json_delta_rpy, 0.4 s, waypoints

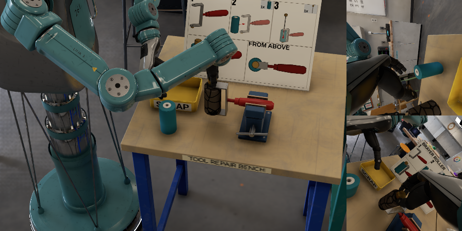R 510 -159 171, 1 0 -100, -3 100 0, 18, tips 14 30 124, 24 64 125, 6 63 125. L 378 -164 152, 63 -29 -72, 42 91 0, 66, tips 15 -7 125, 21 -87 126, 4 -88 125. Base. Camera 494 -1430 1245, -6 72 -69, 100 4 -5

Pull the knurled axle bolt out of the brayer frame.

{"right": {"position": {"x": 1.0, "y": 0.0, "z": 4.8}, "rotation": {"roll": 0.1, "pitch": -0.1, "yaw": 3.5}, "grip": 0.04, "thumb": {"thumb_x": 1.7, "thumb_y": 16.2, "thumb_z": -4.9}, "index": {"index_x": -1.4, "index_y": -8.0, "index_z": -2.3}, "middle": {"middle_x": -0.2, "middle_y": -5.9, "middle_z": -2.3}}, "left": {"position": {"x": 0.3, "y": 0.2, "z": 0.1}, "grip": 0.69, "thumb": {"thumb_x": 0.2, "thumb_y": 0.3, "thumb_z": 0.0}, "index": {"index_x": 0.0, "index_y": -0.2, "index_z": 0.0}, "middle": {"middle_x": 0.0, "middle_y": -0.7, "middle_z": 0.0}}, "base": {"forward": 0.1, "left": -0.2, "turn_left": 0.0}}
